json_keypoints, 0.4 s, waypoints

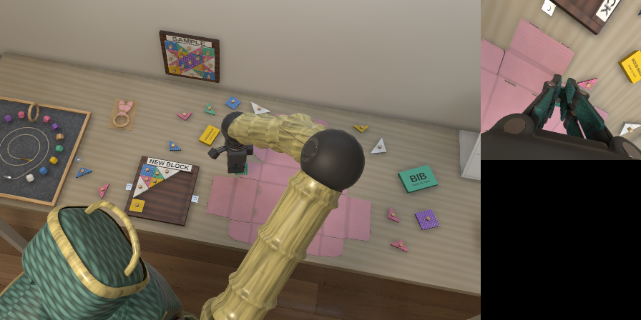R 641 24 893, 1 -1 -100, 82 57 0, 11. Base. Camera 22 -312 2251, 42 22 -88, 51 -86 3
{"arm": {"points": [640.2, 25.2, 1012.8, 628.4, 15.7, 892.7, 653.4, 33.2, 892.8]}, "base": [0.0, 0.0, 0.000]}

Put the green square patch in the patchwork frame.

{"arm": {"points": [563.5, 145.8, 1007.4, 551.6, 139.6, 887.4, 575.5, 151.5, 887.4]}}
